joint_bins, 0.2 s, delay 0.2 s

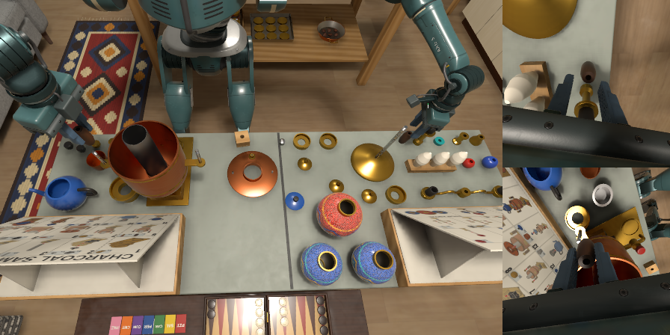R joints 116 46 -105 101 -72 90 -22, 455 -211 287, 0 1 -100, -97 26 1, 24. L joints 106 90 -127 66 -81 70 -130, 317 681 80, 0 1 -100, -97 26 0, 36. Torso joints 357. Base. Camera 777 129 770, -43 4 -90, 3 100 2

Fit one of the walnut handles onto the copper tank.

124 124 124 121 126 122 123 1 128 128 128 128 128 128 128 84 128 128 128 128
